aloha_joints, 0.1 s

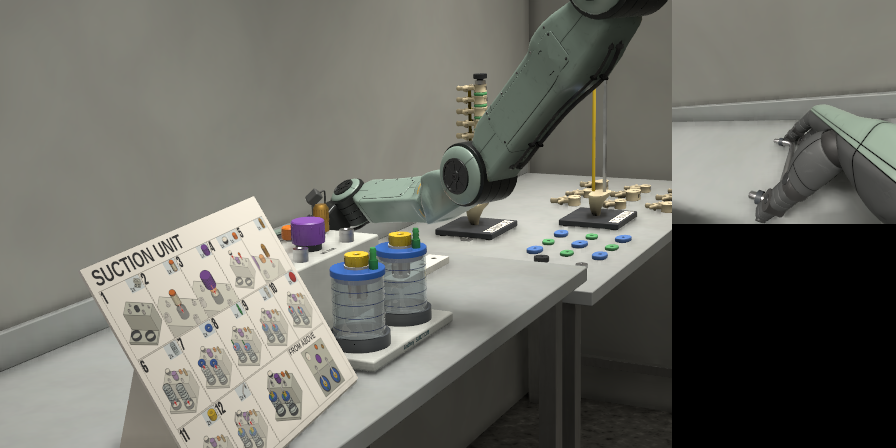R joints 33 37 43 57 -61 -22, 754 -187 14, 18 69 -70, 97 -25 1, 74, tips 21 -10 148, 21 113 152, 8 53 79, -13 49 71. Torso joints 639. Base. Camera -106 1564 568, 35 -91 -22, -93 -35 -4
[0.571, 0.650, 0.755, 0.986, -1.065, -0.393, 0.64, 0.021, -0.010, 0.148, 0.021, 0.113, 0.152, 0.008, 0.053, 0.079, -0.013, 0.049, 0.071, 0.639, 0.000, 0.000, 0.000]

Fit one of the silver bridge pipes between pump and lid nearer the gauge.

[0.556, 0.615, 0.896, 0.885, -1.109, -0.300, 0.51, 0.019, 0.007, 0.151, 0.020, 0.103, 0.153, 0.008, 0.054, 0.076, -0.013, 0.050, 0.068, 0.639, 0.000, 0.000, 0.000]
